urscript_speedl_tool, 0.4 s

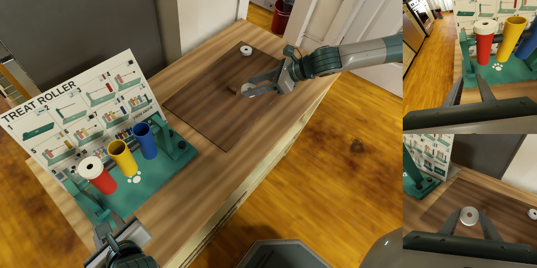R 176 627 602, -66 69 28, 39 0 92, 56. L -244 635 134, -54 67 51, 69 0 72, 40. Base. Camera 1623, 0 84 54, 100 0 0

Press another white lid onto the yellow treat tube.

speedl(in_tool([0.158, -0.189, -0.011, 0.15, 0.00, -0.15]), a=5) # right
rq_move(164) # right
speedl(in_tool([0.000, 0.000, 0.000, 0.00, 0.00, 0.00]), a=5) # left
rq_move(176) # left
set_base([0.000, 0.000, 0.000])
